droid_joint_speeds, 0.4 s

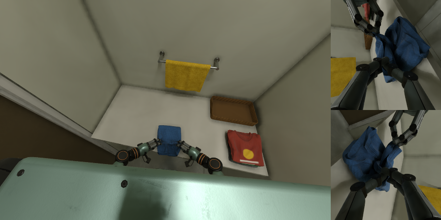R joints -35 -1 105 72 -50 -93, 325 -62 77, 53 73 -42, 28 32 91, 0, tips 0 -6 145, 12 -2 145, -12 7 147. L joints -35 0 105 73 -50 -92, 325 66 77, 54 -73 -42, -29 31 -90, 0, tips 0 2 146, 12 0 147, -12 -9 148. Torso joints 842. Base. Head 5 57. Camera 120 6 790, 54 5 -84, 9 -100 0

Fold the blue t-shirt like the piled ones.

[-0.07, 0.02, -0.10, 0.25, 0.07, -0.76, 1.00, 0.000, 0.000, 0.000, 0.000, 0.000, 0.000, 0.000, 0.000, 0.000, -0.06, 0.02, -0.11, 0.25, 0.06, -0.76, 1.00, 0.000, 0.000, 0.000, 0.000, 0.000, 0.000, 0.000, 0.000, 0.000, 0.000, 0.000, 0.000, 0.000, 0.00, 0.00]
